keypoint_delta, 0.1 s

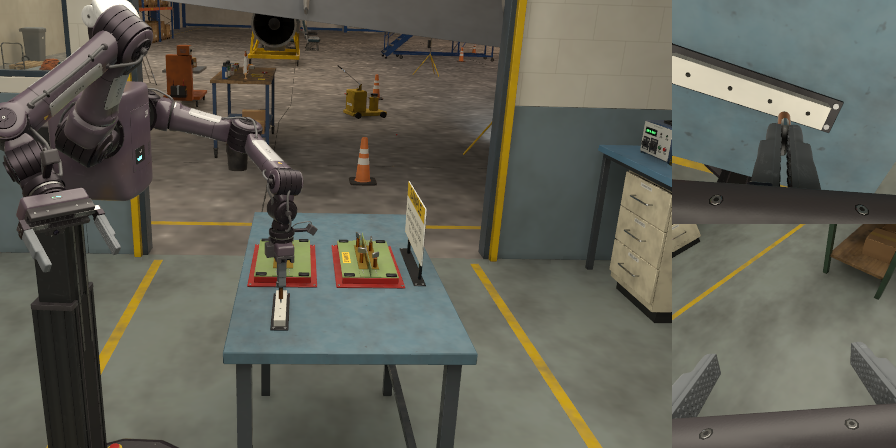R -410 409 1032, 58 60 -55, -68 -1 -73, 110. L -128 738 1709, 0 100 0, 29 0 -96, 5. Base. Camera 853, 1 31 95, 100 -3 0

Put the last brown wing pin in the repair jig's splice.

R500500500500500500500500500 L501492522501500505498500494 B500500500
